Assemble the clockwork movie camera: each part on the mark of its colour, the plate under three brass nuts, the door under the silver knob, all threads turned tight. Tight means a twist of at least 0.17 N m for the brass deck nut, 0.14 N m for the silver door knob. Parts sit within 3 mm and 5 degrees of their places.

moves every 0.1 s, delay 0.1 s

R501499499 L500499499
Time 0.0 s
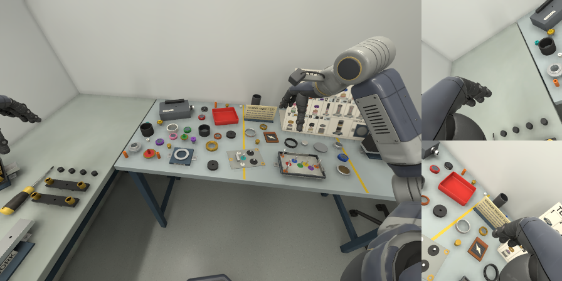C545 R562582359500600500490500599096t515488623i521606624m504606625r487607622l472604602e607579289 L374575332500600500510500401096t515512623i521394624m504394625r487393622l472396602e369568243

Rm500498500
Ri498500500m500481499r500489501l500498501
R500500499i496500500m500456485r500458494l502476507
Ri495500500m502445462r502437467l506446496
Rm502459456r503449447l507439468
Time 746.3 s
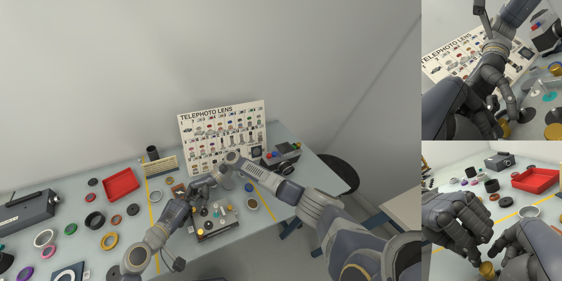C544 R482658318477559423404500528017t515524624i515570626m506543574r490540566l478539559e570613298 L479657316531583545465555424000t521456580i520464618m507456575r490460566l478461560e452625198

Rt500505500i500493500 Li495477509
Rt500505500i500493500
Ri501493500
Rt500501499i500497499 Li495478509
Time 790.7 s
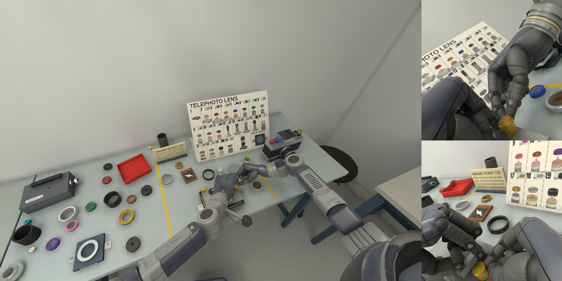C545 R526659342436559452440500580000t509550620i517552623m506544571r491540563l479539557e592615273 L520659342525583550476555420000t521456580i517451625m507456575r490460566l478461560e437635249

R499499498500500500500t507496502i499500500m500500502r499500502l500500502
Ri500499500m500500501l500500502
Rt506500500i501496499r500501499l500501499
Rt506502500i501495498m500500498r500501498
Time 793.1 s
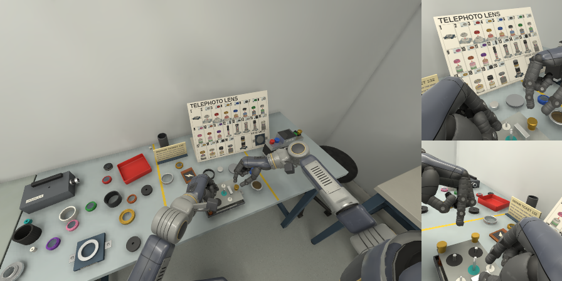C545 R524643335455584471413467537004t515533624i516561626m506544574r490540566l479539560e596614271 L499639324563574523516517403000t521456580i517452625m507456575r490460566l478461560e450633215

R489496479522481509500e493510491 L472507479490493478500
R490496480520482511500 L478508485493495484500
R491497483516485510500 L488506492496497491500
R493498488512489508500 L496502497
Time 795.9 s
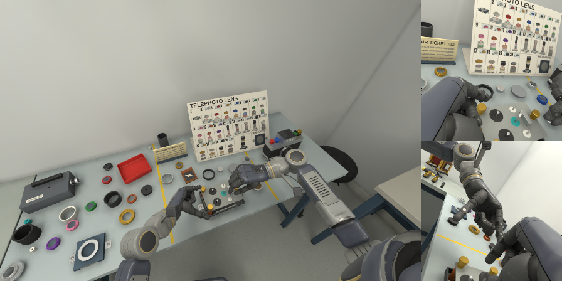C545 R519641325446583486417445493004t515533624i516561626m506544574r490540566l479539560e591619266 L490641317578559522527500404069t515511623i515399625m507456575r490460566l478461559e456628204

Rt542525489i501548496m498515537r499501521l500498508
Rt548542473i505566482m495563550r496532550l495511534
Rt530553460i509558475m495605520r493585542l485550543
Rt498551458i509536476m500588494r493601507l478579518
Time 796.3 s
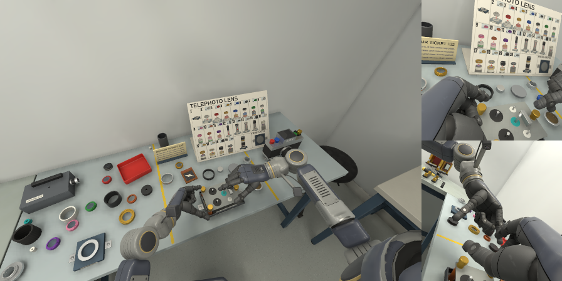C545 R519641325446583486417445493027t568572600i520626612m502602627r486571618l475551595e591619266 L490641317578559522527500404070t515512623i515399625m507456575r490460566l478461559e456628204

Rt489530475i507516486
Rt495510491i503502498m503511491r500520489l494532486
Rt503495503i497484514m501494505r501499501l501509493
Rt498482511i491453527m499447518r502466518l502493505
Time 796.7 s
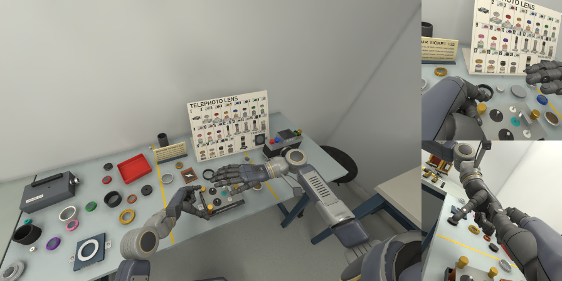C545 R519641325446583486417445493027t561600577i525637604m504646609r483637605l459616591e591619266 L490641317578559522527500404070t515512623i515399625m507456575r490460566l478461559e456628204

Rt485470513i491425524m500407495r504421504l508458513
Rt472460505i496426510m502412463r506411471l516427492
Rt467460493i500455500m504451454r506439447l516435464
Rt478473492i501483497l518468461
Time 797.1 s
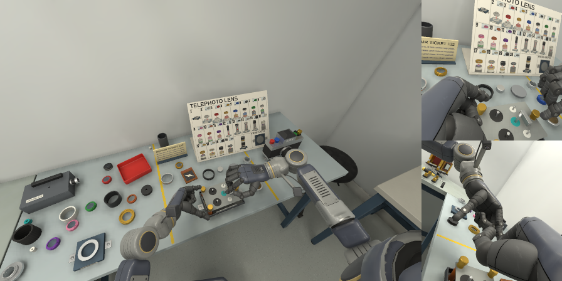C545 R519641325446583486417445493000t535560587i517555627m506546587r489543585l472544585e591619266 L490641317578559522527500404070t515512623i515399625m507456575r490460566l478461559e456628204

Ri500497499l506495477
Ri500498499m500499494r500500495l501499493
R498500499500499500500t497497498i500496499m500500495l501500496 L499500499t500492501i500505500
R496501499l500500497 L500503499t500486501i500511500
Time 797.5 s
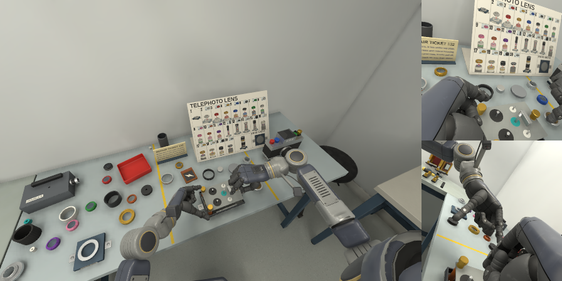C545 R519641325446583486417445493000t523546581i517551625m506543577r490540566l478538562e591619266 L490641317578559522527500404070t515512623i515399625m507456575r490460566l478461559e456628204

R494503498500498500500i500497499 L501505500t500485501
R492504497500497500500 L501506500i500505499
R491505497500497500500i500499500 L501506499t500496499i500508499
R491505498500496500500 L501506499t500498498i500512500
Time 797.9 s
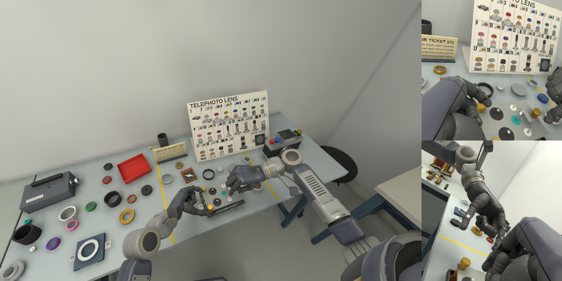C545 R516643324447583484417445490000t521544580i517548624m506543574r490540566l478539560e590620268 L491644318578559522527500404047t515496625i515411626m507456575r490460566l478461559e456628204

R491505498500496500500 L501506499t500491500i500511500
R491505497500496500500 L501506499t500489500i500512500
R491505497500497500500 L501506499t500489500i500505500
R491505497500497500500e499497508 L501506500t500491500i500505500
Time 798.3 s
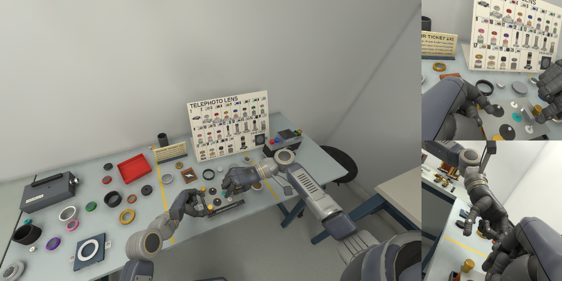C545 R512646324448583480418445485000t521544580i517548625m506543574r490540566l478539560e588619271 L492647318578559522527500404030t515486625i515426626m507456575r490460566l478461559e456628203

R491505498500496500500 L501505500t500491500i500504500
R491505498500496500500 L501505500t500497499i501509499m500500499r500500499
R491505498500497500500 L501506499i500502500m499500500r499500500
R491505497501497500500 L501506499t500496499i500505499r499500500
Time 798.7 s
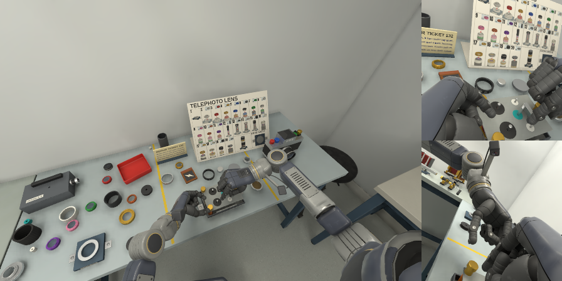C545 R508648323449583477419445481000t521544580i517548625m506543574r490540566l478539560e587619275 L492650318578559522527500404020t515479624i515432625m506456574r490460566l478461559e456628203

R492506497501496500500 L501506499t501484497i502513496m500500498r500499498l501500498
R492507497500496500500 L501506499t500498500i500498500m501500500r501500500l501500500
R493506497500497500500 L501506499m500500501
R494505497500497500500 L501505500t499507502m500500501r500500501
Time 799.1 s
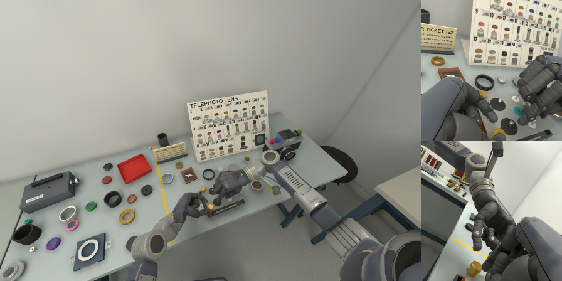C545 R505651322450583475420445476000t521544580i517548625m506543574r490540566l478539560e585619278 L493653318578559522527500404014t515474623i516433625m507456574r490460566l479461559e456628203

R495504497 L501505500l500500501
hold
hold
hold
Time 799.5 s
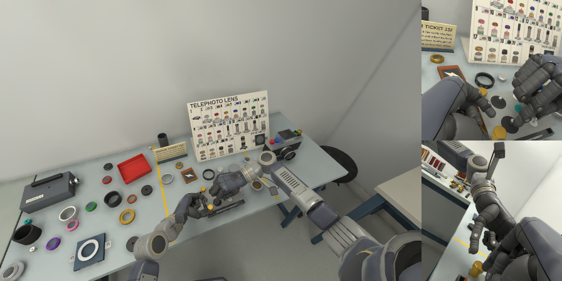C545 R504652322451583474421445475000t521544580i517548625m506543574r490540566l478539560e584619278 L493654318578559522527500404019t515477625i515430625m506456574r490460566l479461560e455628204

R499504498 L502503499
R499508498 L503508499
R498510498 L504509499
R498509499 L504507500
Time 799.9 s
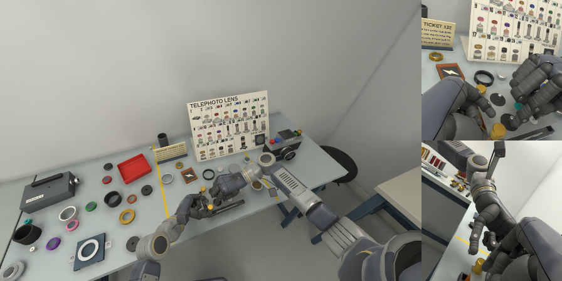C545 R503655321451583474421445475000t521544580i517548625m506543574r490540566l478539560e583620278 L495657318578559522527500404019t515477625i515430625m506456574r490460566l479461560e455628204

R498508500 L503505500
R499505500 L502503500
R499503499
hold
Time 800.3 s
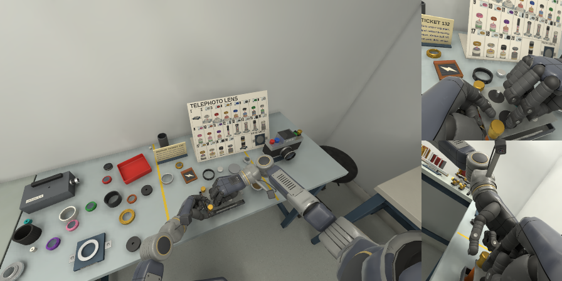C545 R503658321451583474421445475000t521544580i517548625m506543574r490540566l478539560e582620278 L496658319578559522527500404019t515477625i515430625m506456574r490460566l479461560e455628204

hold
hold
R496499498
R492499496
R490500496
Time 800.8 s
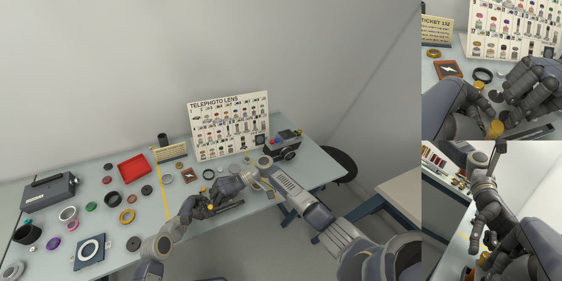C545 R502658321451583474421445475000t521544580i517548624m506543574r490540566l478539560e581620278 L496658319578559522527500404019t515477625i515430625m506456574r490460566l479461560e455628204

R491500496
R491500496i499506502e500499503
R491500495e500499503
R492500495i498510504e498500501
